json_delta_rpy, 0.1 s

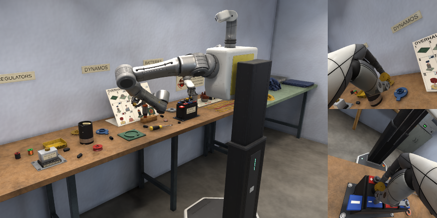R 597 -305 964, 0 -1 -100, -92 38 0, 9, tips 16 32 134, 17 67 135, 7 47 69, -11 45 61. L 540 326 1041, 66 12 -74, -63 -45 -63, 8, tips 16 -34 134, 16 -69 135, 7 -49 68, -11 -47 60. Base. Camera -812 1321 1538, 70 -65 -30, -68 -73 1

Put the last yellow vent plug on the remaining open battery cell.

{"right": {"position": {"x": 0.1, "y": -0.4, "z": -0.2}, "rotation": {"roll": 0.0, "pitch": 0.0, "yaw": -12.7}, "grip": 0.00}, "left": {"grip": 0.00}}
